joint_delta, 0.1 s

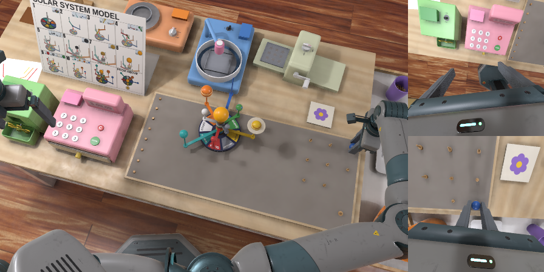R joints 91 83 -105 73 -86 77 -78, 476 -754 49, 0 0 -100, 92 -38 0, 26. L joints 108 50 -83 119 -70 102 -109, 493 246 305, 0 0 -100, 0 -100 0, 128. Torso joints 635. Base. Camera 83 -232 1177, 37 -1 -93, -4 -100 -1

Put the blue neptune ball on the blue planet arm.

R555504546534474597569474 L500501500500500500499500 B500500500
